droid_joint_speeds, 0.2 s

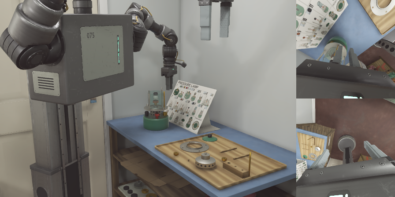R joints 140 -1 -130 69 -76 60 149, 555 -102 607, 0 0 -100, 0 -100 0, 110. L joints 63 129 -104 88 -55 17 -126, -31 764 265, 0 0 -100, 2 -100 0, 22. Torso joints 892. Base. Camera 832 -853 639, -51 83 -23, 85 52 -2

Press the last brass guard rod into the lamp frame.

[-0.01, 0.01, 0.01, 0.02, 0.00, -0.02, 0.01, 0.00, 0.23, -0.12, 0.23, 0.73, -0.24, -0.58, 1.22, 0.80, 0.004, 0.000, 0.000, 0.00]
